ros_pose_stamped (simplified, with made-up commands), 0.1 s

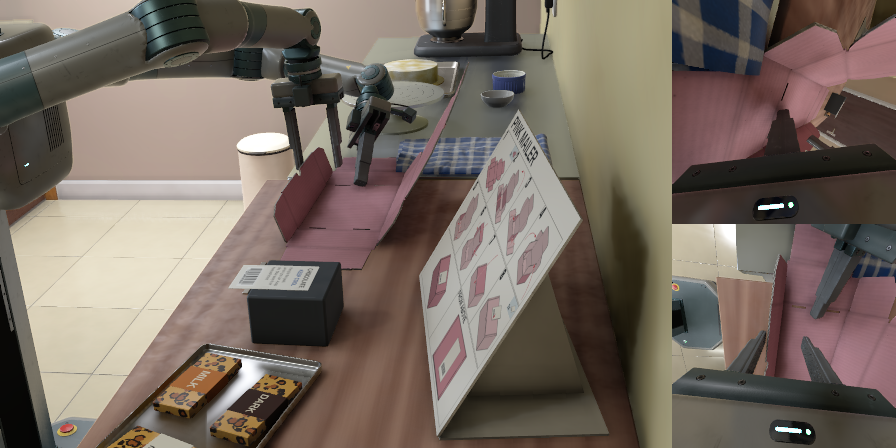R 609 172 73, 9 0 -100, 100 -1 9, 66. L 680 226 18, 1 -84 -54, 49 -47 74, 0. Base. Camera 1027 -1434 619, -22 90 -38, 98 21 -6
right_pose: {position: {x: 0.6089, y: 0.1720, z: 0.0727}, orientation: {x: 0.711, y: 0.702, z: 0.030, w: 0.031}}
right_gripper: {position: 0.0662}
left_pose: {position: {x: 0.6798, y: 0.2261, z: 0.0184}, orientation: {x: 0.849, y: 0.223, z: -0.116, w: 0.464}}
left_gripper: {position: 0.0000}
base: {forward: 0.0000, left: 0.0000, turn_left: 0.000}

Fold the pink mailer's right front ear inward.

right_pose: {position: {x: 0.5853, y: 0.1608, z: 0.0865}, orientation: {x: 0.712, y: 0.702, z: 0.032, w: 0.023}}
left_pose: {position: {x: 0.6775, y: 0.2265, z: -0.0014}, orientation: {x: 0.857, y: 0.229, z: -0.121, w: 0.446}}
base: {forward: -0.0001, left: 0.0000, turn_left: 0.000}
